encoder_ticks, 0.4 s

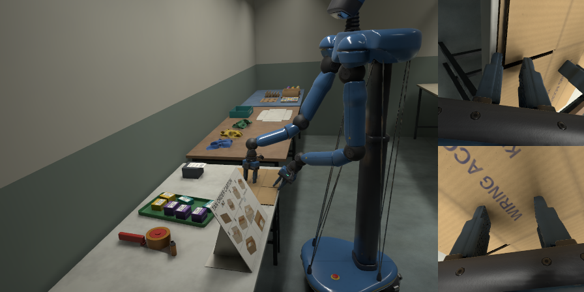R joints -13 22 55 6 -71 -43, 556 -84 28, 8 11 -99, -82 58 0, 56. L joints -43 -12 88 -24 -45 -49, 399 2 24, 59 -16 -79, 76 -21 61, 24. Torso joints 770. Base. Camera 505 1773 850, 12 -95 -30, -99 -10 -7
1900,2299,2679,2112,1235,1556,56,1555,1913,3049,1772,1538,1489,24,770,0,0,2048

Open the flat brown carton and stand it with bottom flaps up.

1901,2301,2656,2114,1253,1550,56,1532,1891,3050,1631,1616,1621,23,770,0,0,2048
